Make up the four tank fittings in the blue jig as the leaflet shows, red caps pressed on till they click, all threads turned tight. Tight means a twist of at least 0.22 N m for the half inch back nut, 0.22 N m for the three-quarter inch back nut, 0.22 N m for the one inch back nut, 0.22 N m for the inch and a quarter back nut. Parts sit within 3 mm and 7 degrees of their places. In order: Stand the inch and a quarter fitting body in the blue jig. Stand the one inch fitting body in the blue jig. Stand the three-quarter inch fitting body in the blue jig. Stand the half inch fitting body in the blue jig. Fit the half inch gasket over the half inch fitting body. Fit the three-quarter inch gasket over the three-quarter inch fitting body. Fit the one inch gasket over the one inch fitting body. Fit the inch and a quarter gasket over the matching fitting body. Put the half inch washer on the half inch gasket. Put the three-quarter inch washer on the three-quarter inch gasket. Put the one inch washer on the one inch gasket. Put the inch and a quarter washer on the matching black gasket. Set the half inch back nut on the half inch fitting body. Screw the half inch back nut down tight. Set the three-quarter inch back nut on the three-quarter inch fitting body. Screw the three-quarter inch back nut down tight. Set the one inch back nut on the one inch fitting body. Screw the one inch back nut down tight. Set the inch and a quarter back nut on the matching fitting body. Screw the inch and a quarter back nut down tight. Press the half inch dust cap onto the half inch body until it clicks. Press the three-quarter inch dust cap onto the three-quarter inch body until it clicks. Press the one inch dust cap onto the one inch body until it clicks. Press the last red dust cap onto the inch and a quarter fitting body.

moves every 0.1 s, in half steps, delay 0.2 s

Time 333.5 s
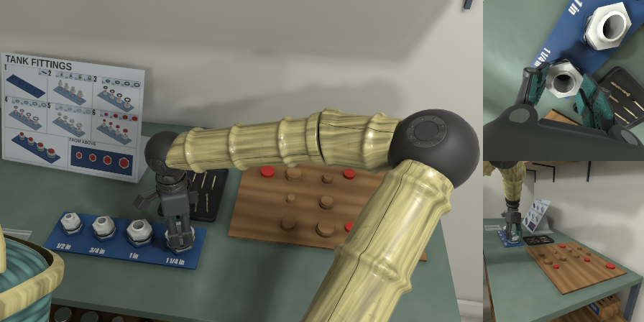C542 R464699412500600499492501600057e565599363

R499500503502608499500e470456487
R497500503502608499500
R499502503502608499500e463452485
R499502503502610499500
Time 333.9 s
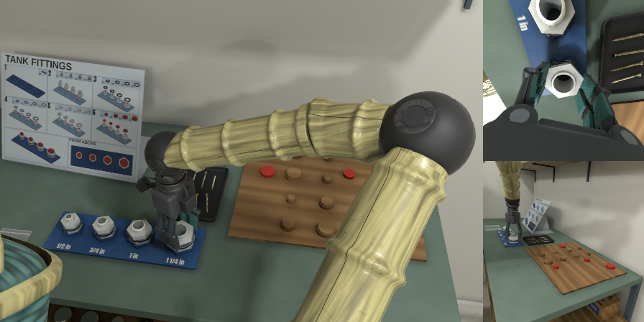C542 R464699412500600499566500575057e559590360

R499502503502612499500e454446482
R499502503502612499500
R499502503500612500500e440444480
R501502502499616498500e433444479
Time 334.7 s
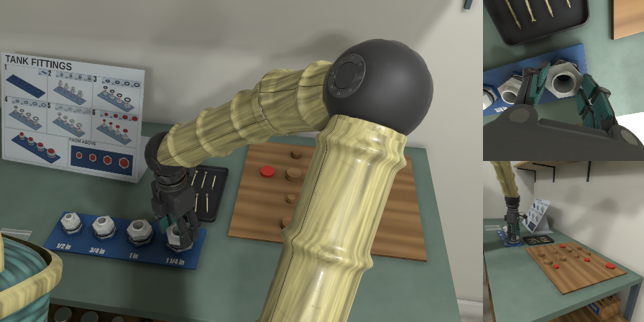C542 R464699412500600500566500425057e537567352

R503504501501616497500e402454473
R502504499501618497500
R502504499499618498500e390464475
R502506499499618498500e393474478
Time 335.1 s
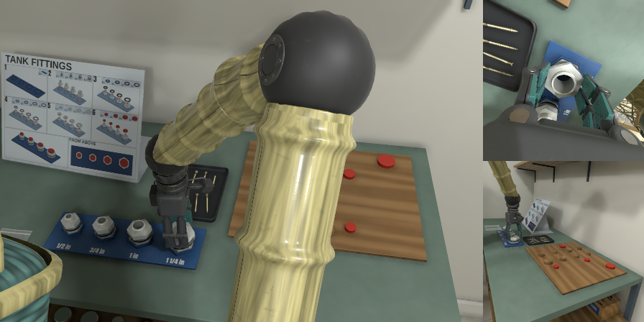C542 R464699413499600500484500401057e518556346

R502506499499598498500
R502504499499554496500
hold
hold
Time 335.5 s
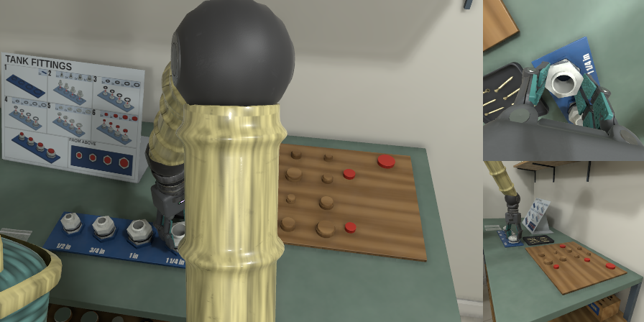C542 R464698413499600501419500441057e497550341

R500500500500500500500
hold
hold
hold
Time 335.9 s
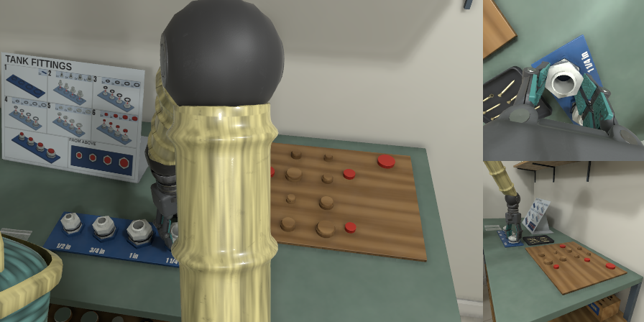C542 R464698413499600500417499444057e495550340

R500500500500500500500
hold
hold
hold
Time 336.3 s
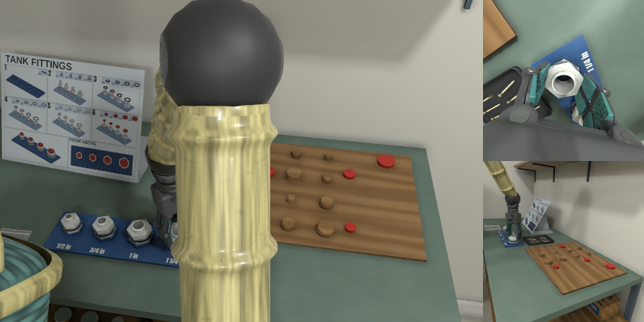C542 R464698413499600500417499444057e495550340

hold
R500500500500500500515
hold
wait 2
R499500498499476498500
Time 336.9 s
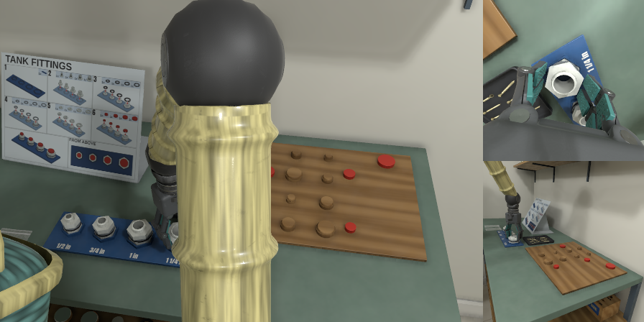C542 R464698413499600500417499444073e495550340

R499502498499432498500e551512514
R502504499500400500500
R504502501500390500500e598526526
R500500500500390500500
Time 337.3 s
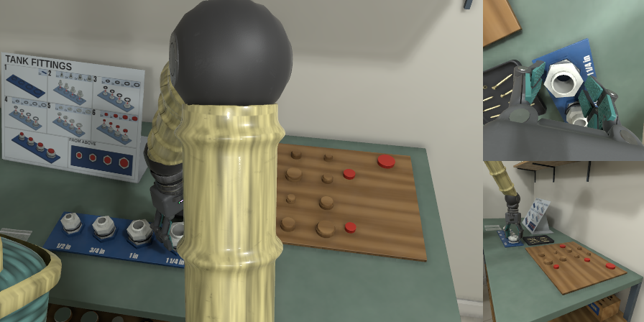C542 R464699413500600500433500426073e499551342

R497500499500390500500e596538526
R497500499500390500500
R500500500499390503500e592548527
R500498500498390501500e590554528
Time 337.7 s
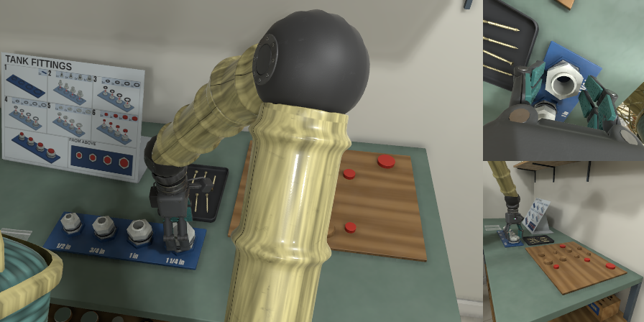C542 R464699412501600500509500400073e520557347

R501500502500390500500
R498500501500388500500e572556524
R497498499500388500500
R500500500500390500500e563556523
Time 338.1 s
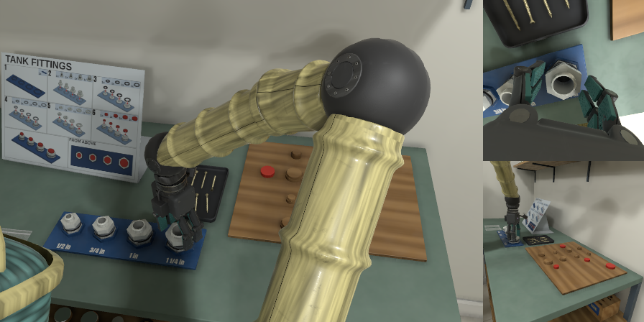C542 R464699413500600500580500440073e538568353

R500500500500390500500
R500500500500390500500e551556518
R500500500500390500500
R500500500500390500500e540554518
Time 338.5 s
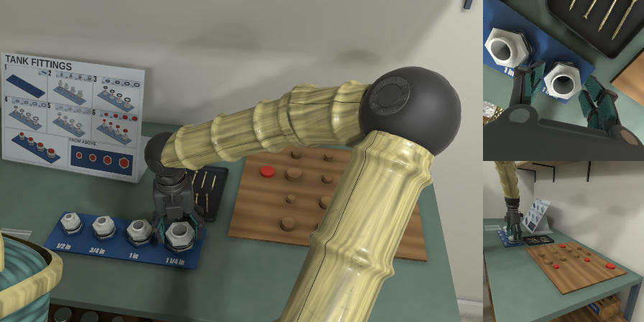C542 R464699413500600500598500520073e551580357

R498500501500392500500
R498502501500394500500e531548515
R500500500500394500500
R500500500500394500500e525544512
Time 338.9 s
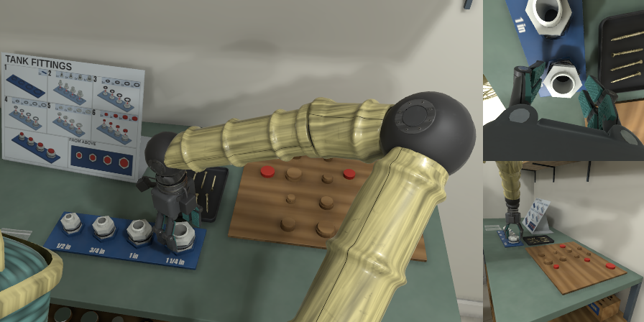C542 R464699413500600500552500585073e560591361

R499500498500394500500
R500500500500394500500e520540510
R500500500500394500500e518540511
R500500500500394500500e516536509
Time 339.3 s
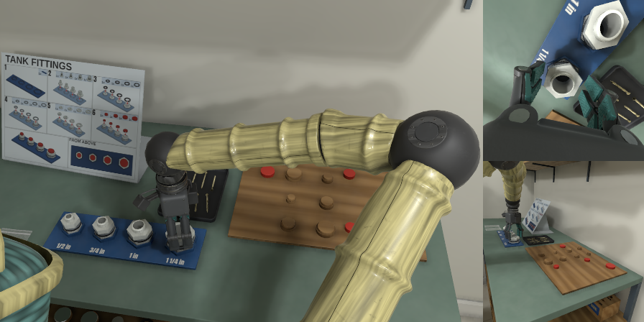C542 R464699413500600500475500597073e566600363

R498500501502394499500e514536510
R497500499502394499500
R500500500500394500500e511530507
R500500500499396498500e511536509
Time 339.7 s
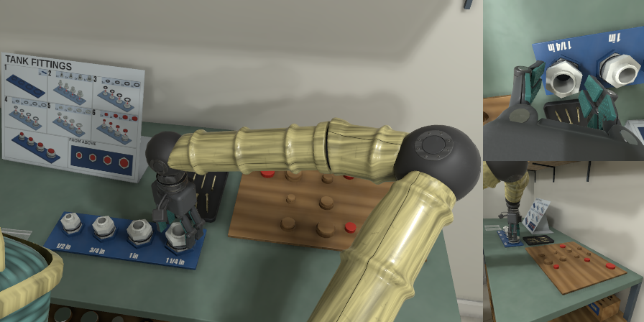C542 R464699413500600500413500550073e570609366

R498500501500396500500
R500500500500396500480e511530507
R500498500500426500500
R499500498500468500500
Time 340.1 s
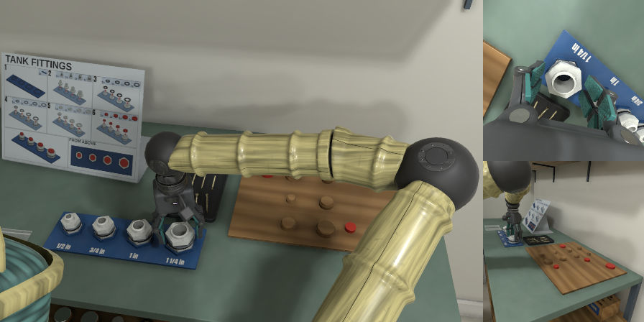C542 R464699413500600500404500473073e572616367

hold
hold
hold
R500502500500542500500e495490498
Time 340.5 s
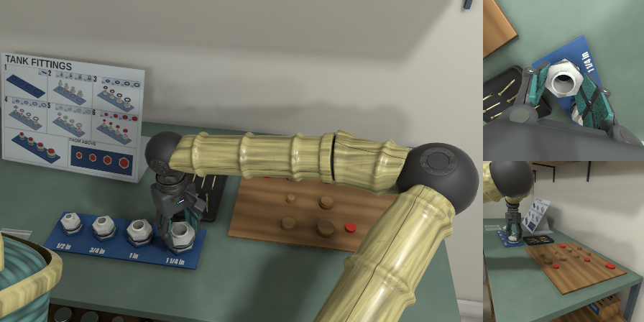C542 R464699412500600500418500443057e573618368

R500502500500586500500e492480496
R500502500500602500500
R500502500500602500500e489470493
R500502500500604500500e489474493
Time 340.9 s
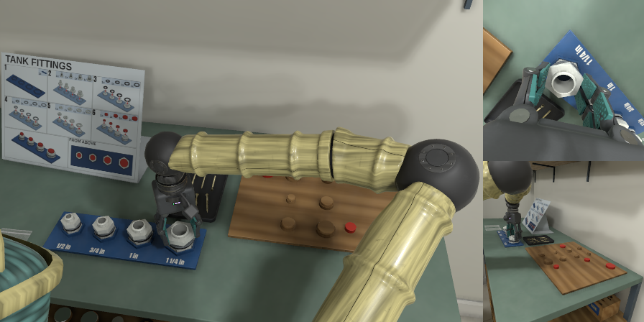C542 R464699413500600500402500480057e572616367

R500502500500606500500
R500502500500606500500e487470494
R498502501501606502500
R498502501501606502500e486466490
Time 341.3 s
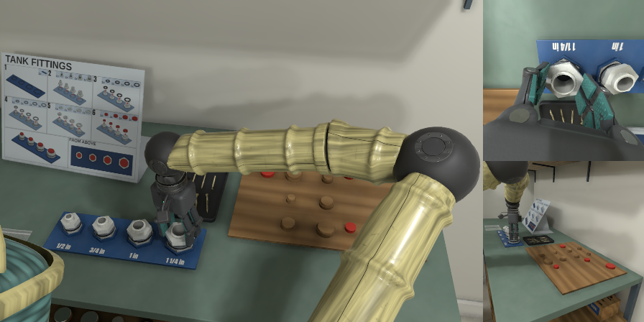C542 R464699412501600500416501555057e569609366

R498502501503608501500
R498502501502608499500e482462489
R499502503502606499500
R499502503501606502500e479460488
